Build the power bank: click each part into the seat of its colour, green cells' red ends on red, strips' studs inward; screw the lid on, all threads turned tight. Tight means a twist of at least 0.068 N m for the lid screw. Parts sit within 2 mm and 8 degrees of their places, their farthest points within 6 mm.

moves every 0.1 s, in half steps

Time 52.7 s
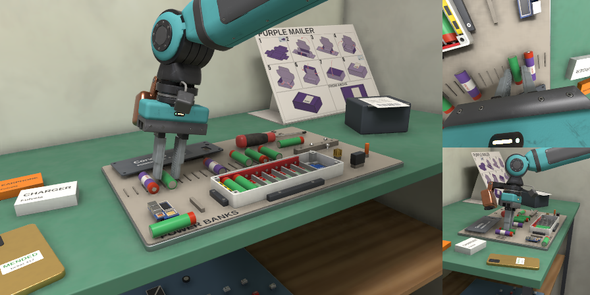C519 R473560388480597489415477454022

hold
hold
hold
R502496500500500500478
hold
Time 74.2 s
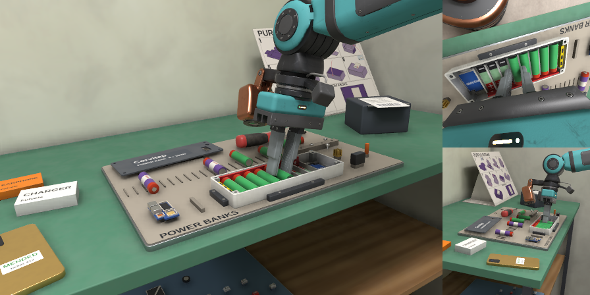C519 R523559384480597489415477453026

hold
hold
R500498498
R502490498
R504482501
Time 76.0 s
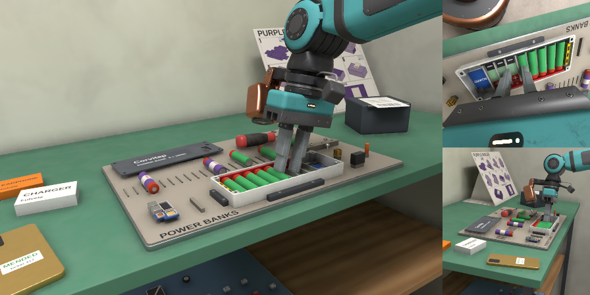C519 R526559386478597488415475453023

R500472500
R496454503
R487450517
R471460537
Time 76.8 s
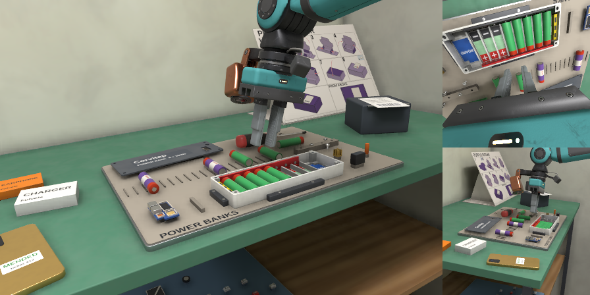C519 R516550399480597489415477453022

R447512568
R461522551
R477528527
R490526512
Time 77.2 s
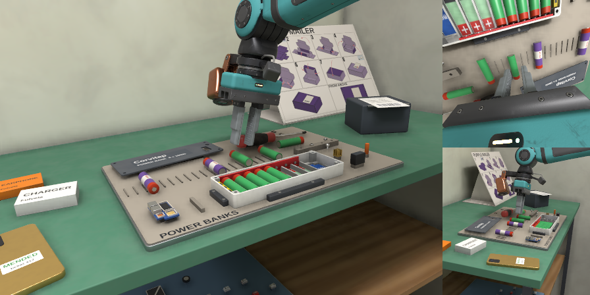C519 R508554410480597489415477453022

hold
R502506498
hold
hold
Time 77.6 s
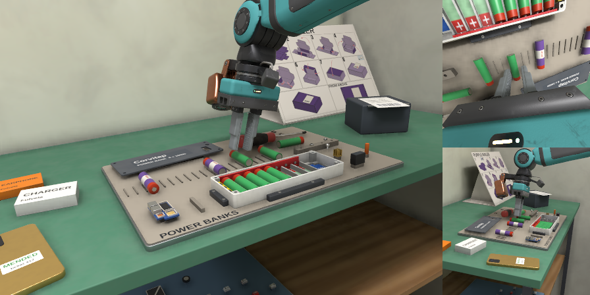C519 R507556410480597489415477453022

hold
R502508500
R502516500
R502522500
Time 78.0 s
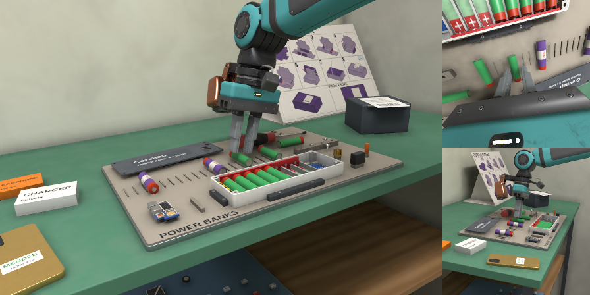C519 R507558410480597489415477453022

R500520500
R500514500
R500510500
R502504498
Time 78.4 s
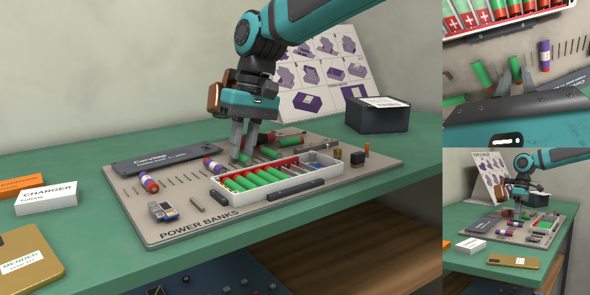C519 R507561410480597489415477453022

hold
hold
R502498498500500500478
hold
hold
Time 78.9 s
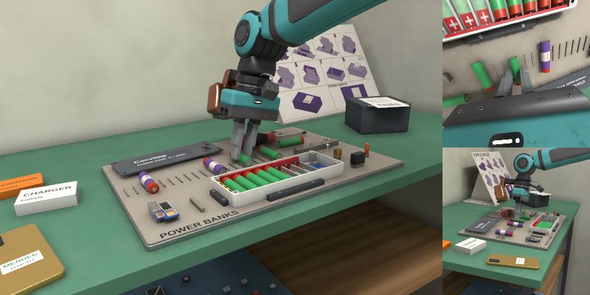C519 R507561410480597489415477453016

hold
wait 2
R502486500
R502472500
R502452500
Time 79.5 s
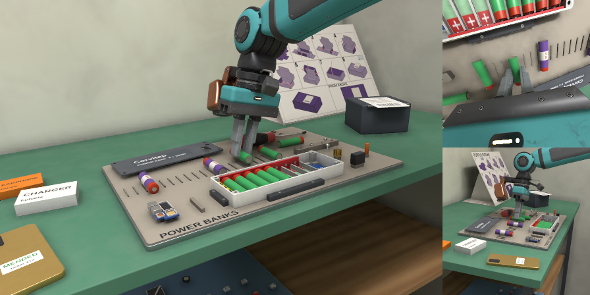C519 R507558410480597489415477453016

R501442496
R511442485
R524452468
R544468446
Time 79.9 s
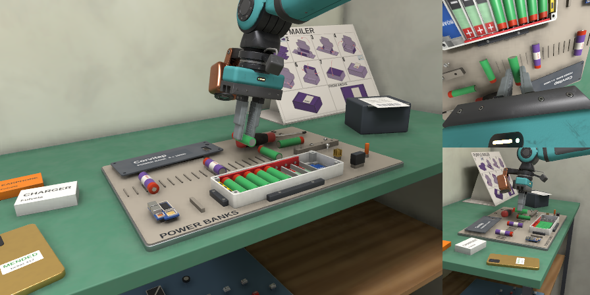C519 R510549407480597489415477453016

R561484428
R571494416
R574500413
R564510424
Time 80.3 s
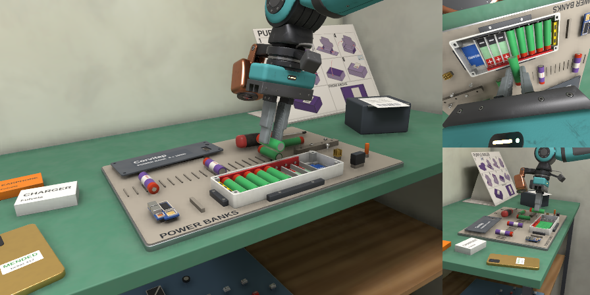C519 R522549393479597489415477453016

R551520439
R531526461
R514524481
R505514493
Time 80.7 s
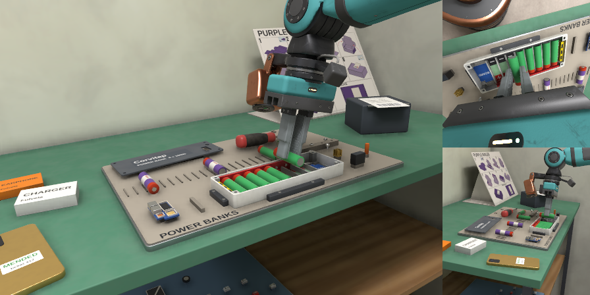C519 R527553386480597489415477453016

R502506498
hold
hold
hold
R502510500
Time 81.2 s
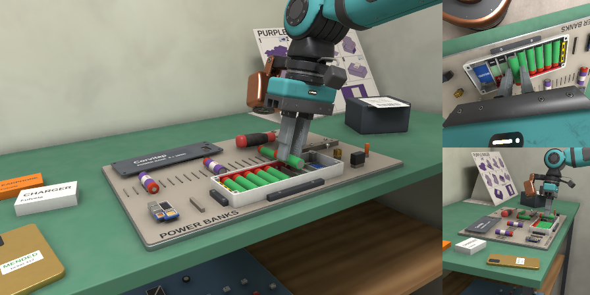C519 R527554386480597489415477453016

R502520500
R500526500
R500522500500502500500
R500514498
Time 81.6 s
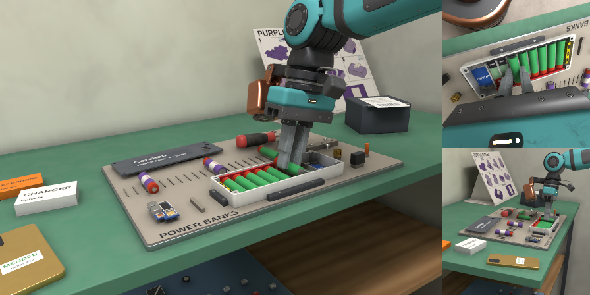C519 R527558387480597489415477453016

R502508498500500500510
R502502498500500500506
hold
R504490499
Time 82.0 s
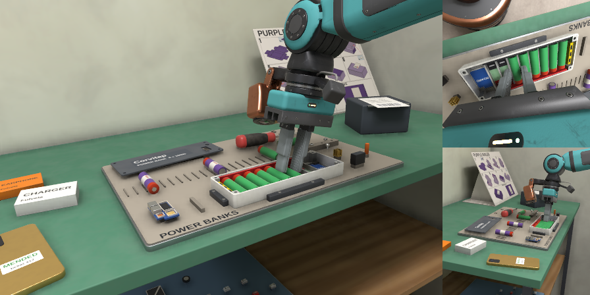C519 R527559386480597489414477454022

R507482503
R516480507
R523488512
R520500510
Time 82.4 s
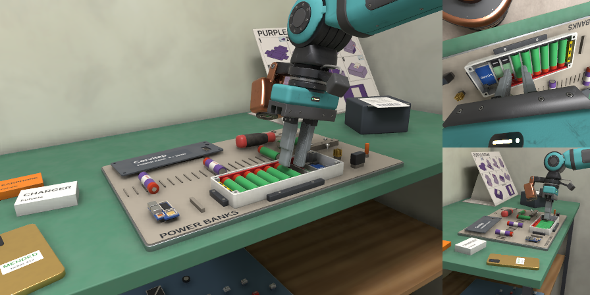C519 R529556388480597489414477454022

R513508505
R506516501
R502518500
R502518498
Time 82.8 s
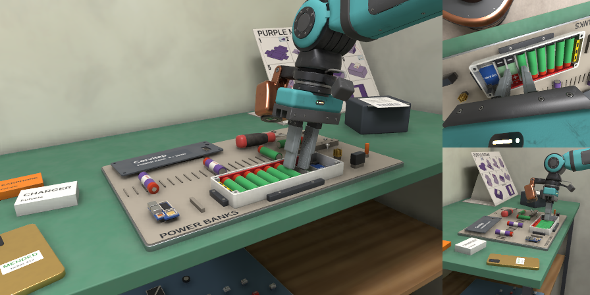C519 R531559389480597489414477454022

R500516498
R500518498
hold
hold
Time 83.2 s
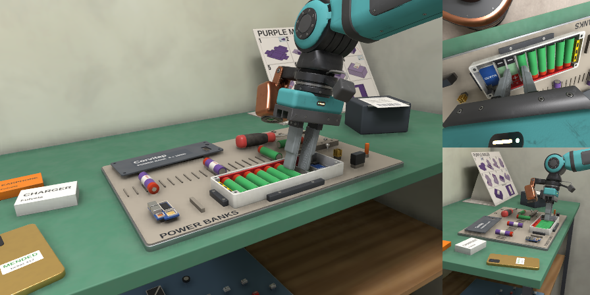C519 R531559388478597488415475454023

R500506498
R500492498
R500472500
R501454504502504498500
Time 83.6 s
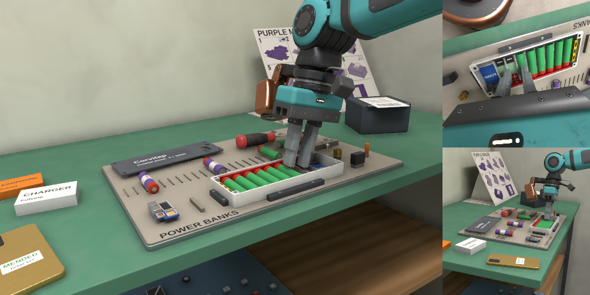C519 R530556389479597489414476454022

R504450520501522496500
R508460539501544494500
R509478563500572490500
R513490581502592489500
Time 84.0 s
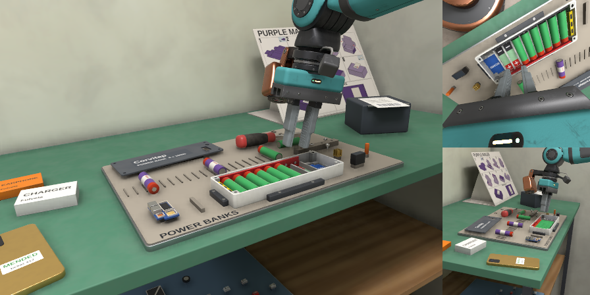C519 R532550396481598495404480481022

R513496593502604491500
R516498599503610493500
R514498599505612497500
R514498599506612499500
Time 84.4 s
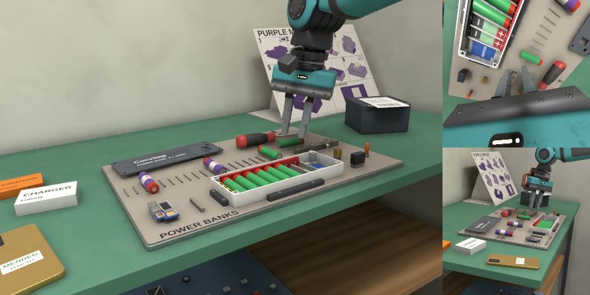C519 R534550414485599507412484545022

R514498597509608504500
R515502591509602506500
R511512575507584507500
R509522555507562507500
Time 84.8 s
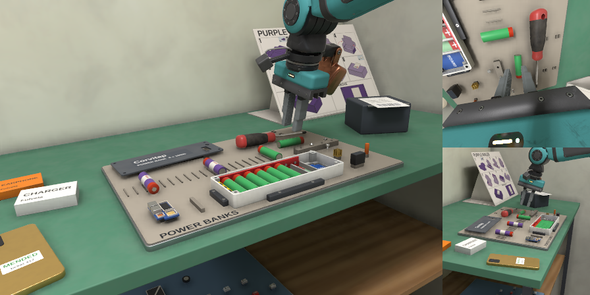C519 R536552429490598519452479585022

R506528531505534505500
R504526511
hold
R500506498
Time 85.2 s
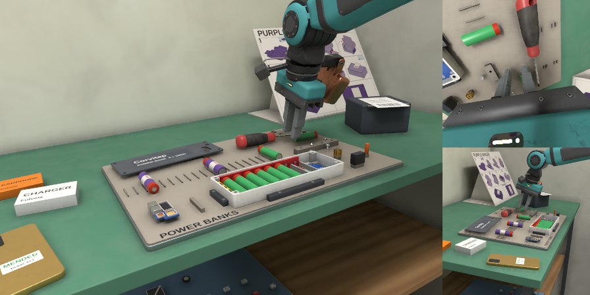C519 R537556432490597522461476589022

R500500498500500500500
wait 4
R500498498
hold
hold
R500490498
R502480500
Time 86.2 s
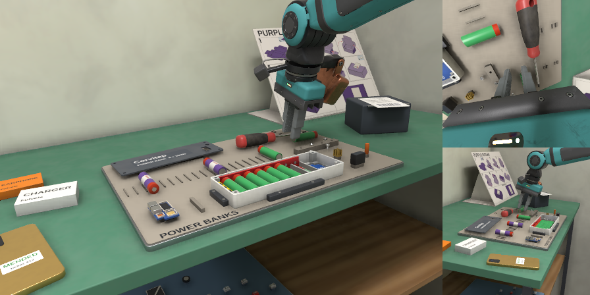C519 R536556432490597521461477589022

R509468506
R522466518
R537476531
R547492539
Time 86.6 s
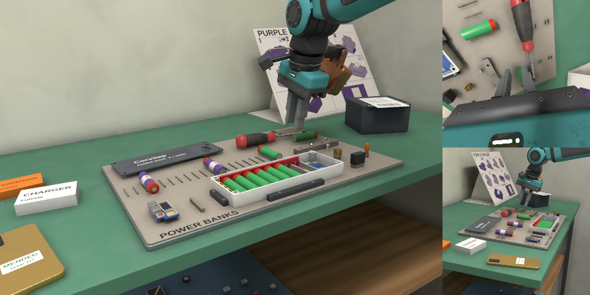C519 R539551434490597521461476589022

R545510538
R535522530
R521526514
R509522504
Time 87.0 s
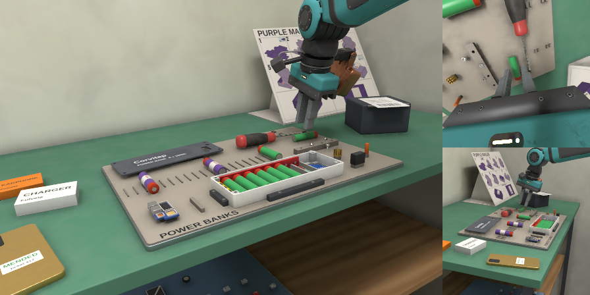C519 R546554440490597521461477589022

R502512500
hold
hold
R502500498
hold
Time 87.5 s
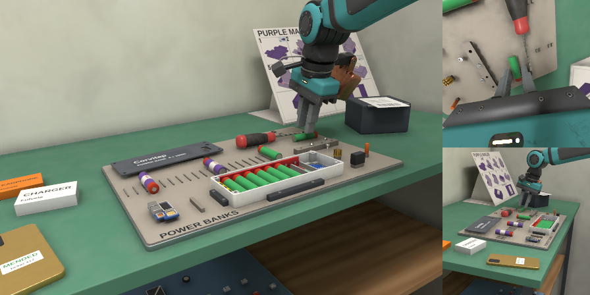C519 R546556440490597521461476589022

hold
hold
R502496502
R503498505500498500500
R503506505
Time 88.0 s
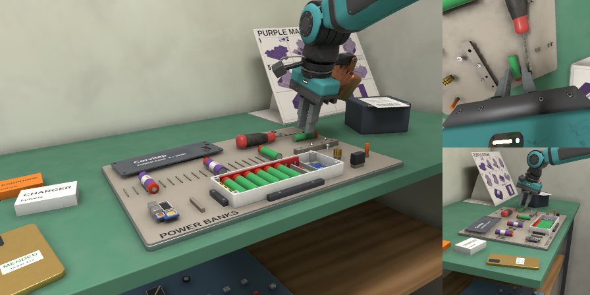C519 R547556441490597521461476589022

R502516502
R502522498
R502520498
R500514498
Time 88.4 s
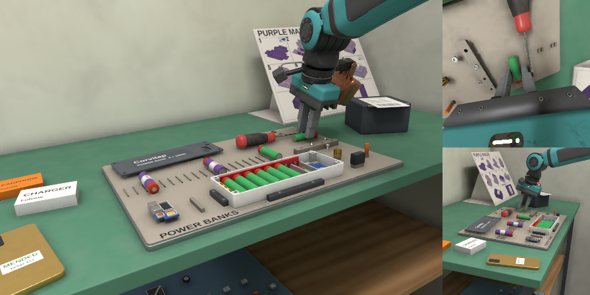C519 R547560441490597521460477589022

R500508500
hold
hold
hold
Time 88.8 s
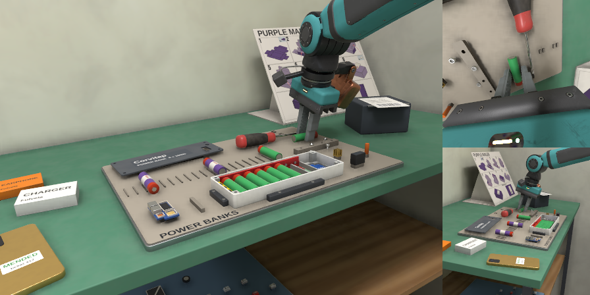C519 R547561441490597521460477589022

R502498498500500500478
hold
hold
R500498498
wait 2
R500486498
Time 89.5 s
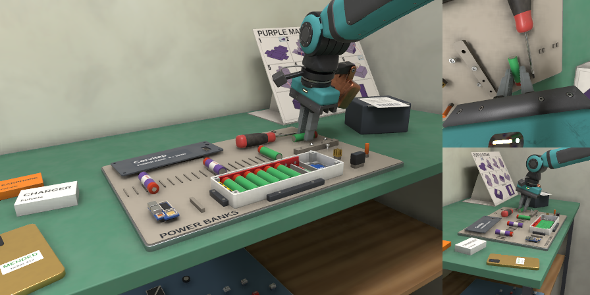C519 R547561441490597521460477589016

R500472498
R502452498
R501440496500498498500
R496442480499484496500
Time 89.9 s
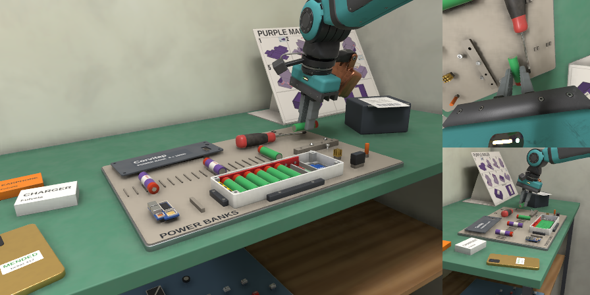C519 R547553441491597521459477588016

R488452460497466495500
R479472429495438495500
R472486404493416493500
R468494386493400493500
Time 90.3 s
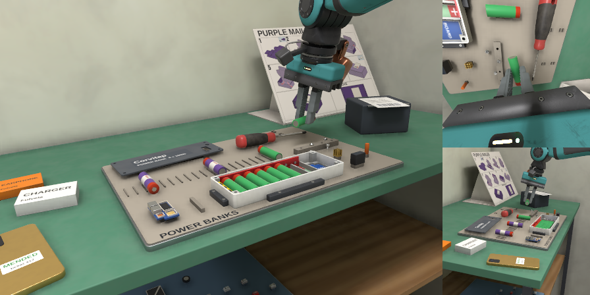C519 R543549429488598514428482567016

R467498380493392495500
R465498379494390501500
R464498377495390505500
R465498379495392507500
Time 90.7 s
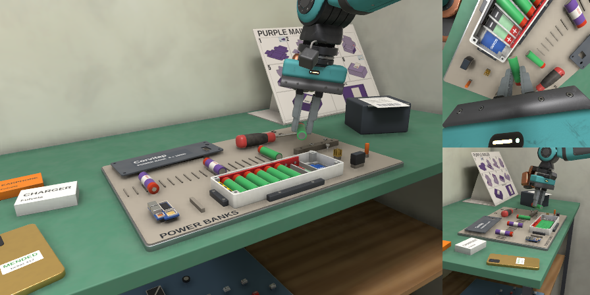C519 R537548408483599501402483509016

R467500380498394509500
R473508397498408511500
R479518417498428511500
R486524450498456509500
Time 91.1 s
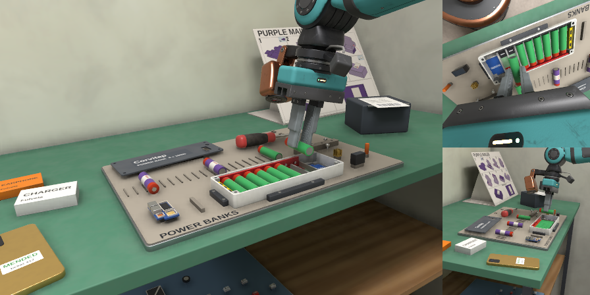C519 R532550391480598491412478458016

R493526475
R498516492498494502500
hold
R502500498
hold
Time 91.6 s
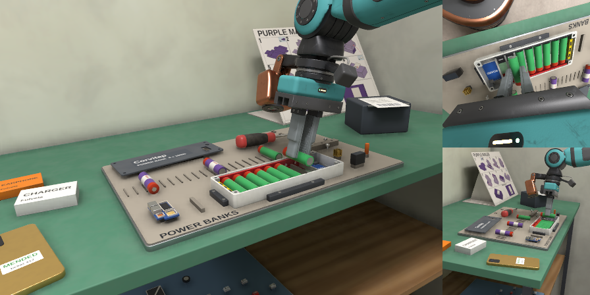C519 R531553389479597489414476454016

hold
R502510500
R502520500
R502526500
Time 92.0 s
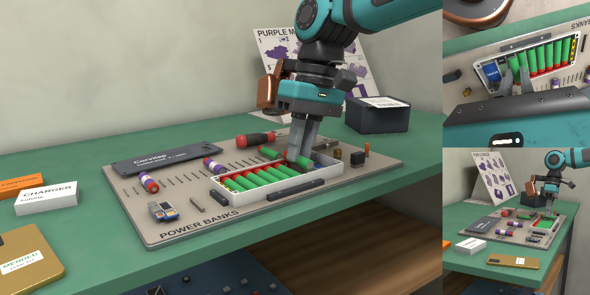C519 R531556389479597489414476454016

R502522500
R502516500
R502510498500500500510
R500504498500500500506
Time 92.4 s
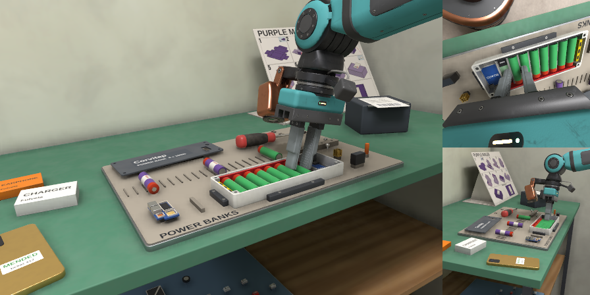C519 R532559389479597489414476454026

R500500498
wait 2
R502492500
R506484501
R516482507
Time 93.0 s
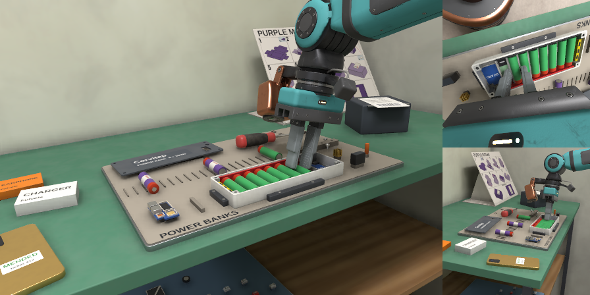C519 R532558389479597489414476454022

R524486509
R520498510
R513508505
R504516501
